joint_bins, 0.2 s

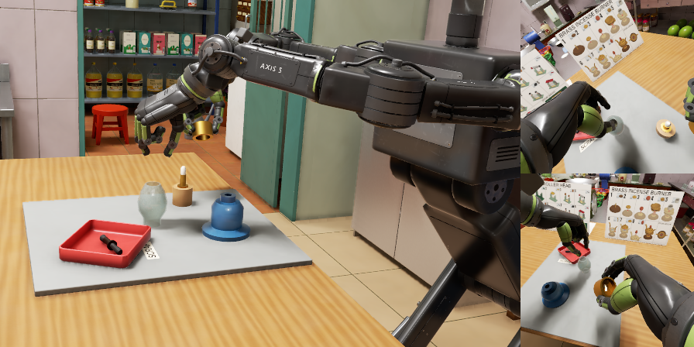R joints 103 87 -95 128 -105 52 -104, 444 -275 168, 15 53 -83, 96 -29 -2, 34, tips 15 22 124, 24 70 125, 6 73 125, -10 42 56, -22 42 51. L joints 93 -7 -85 55 76 -57 45, 578 -196 154, -8 -23 -97, -90 44 -3, 13, tips 15 -27 125, 15 -67 126, 6 -44 74, -10 -40 66, -22 -40 59. Torso joints 372. Base. Camera 1033 852 459, -52 -80 -29, -85 53 7

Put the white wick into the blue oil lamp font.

121 144 127 97 190 90 66 51 128 128 128 128 128 128 128 128 128 128 128 128 128 128 128 126 117 132 132 135 124 101 35 128 128 128 128 128 128 128 128 128 128 128 128 128 128 128 128 128 128 128
